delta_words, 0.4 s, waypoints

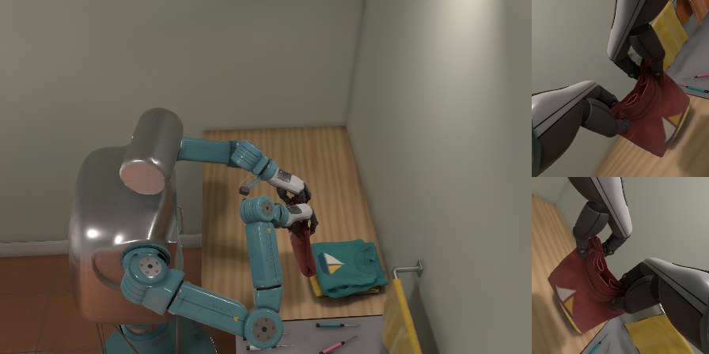R 122 1166 954, 24 97 3, 85 -22 48, 3, tips 15 35 126, 25 52 126, 4 54 127. L 107 1167 1054, 24 97 3, -95 23 22, 3, tips 16 -38 124, 22 -57 125, 4 -56 125. Base. Camera 2220, 1 71 71, 100 -2 0

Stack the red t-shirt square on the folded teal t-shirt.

R left 1 up 1 away 1 tipaway 0 close 3t502526490i495484493m501491495 L left 1 up 1 away 1 tipaway 0 close 3t502481493i499514494m501506497 B526482500
